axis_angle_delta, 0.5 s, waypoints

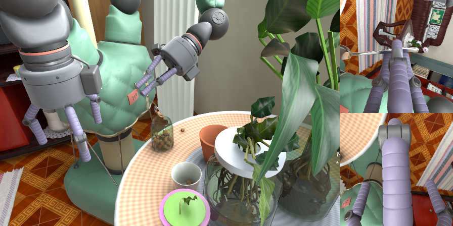R 339 -440 192, 0 0 -100, 0 -100 0, 102. L 356 -239 201, -44 -76 -47, 20 -59 78, 14. Camera 629 -642 451, -38 74 -55, 90 43 -3

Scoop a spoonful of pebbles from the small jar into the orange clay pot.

right position: 0.0 0.0 0.0; rotation: -0.61 -0.76 -0.22 0.1; gripper: 10.2
left position: 0.6 0.3 -4.0; rotation: -0.75 0.44 0.50 6.9; gripper: 0.0
